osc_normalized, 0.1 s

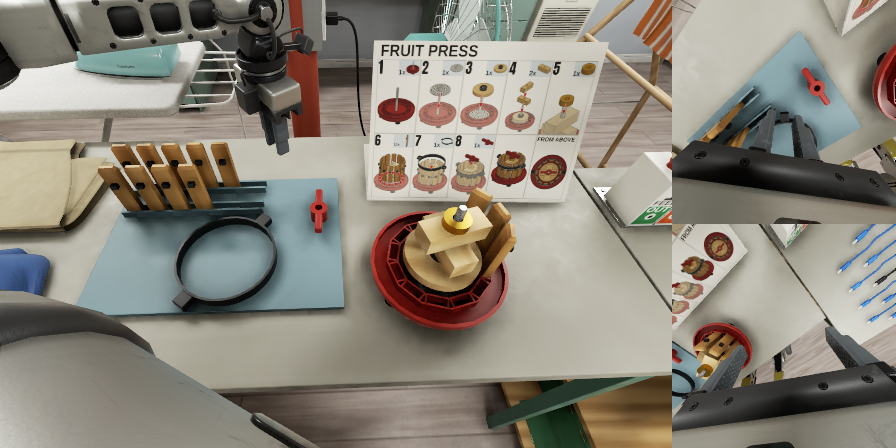R 561 -273 302, 0 0 -100, 0 -100 0, 110. L 478 323 169, 0 0 -100, -43 -90 0, 24. Base. Head 26 52. Camera 108 33 521, 56 27 -78, 43 -90 0

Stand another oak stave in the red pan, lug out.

[0.000, 0.000, 0.000, 0.000, 0.000, 0.000, -1.00, -0.017, 0.154, -0.008, 0.006, 0.001, -0.195, 0.57, 0.000, 0.000, 0.000, 0.000, 0.000]
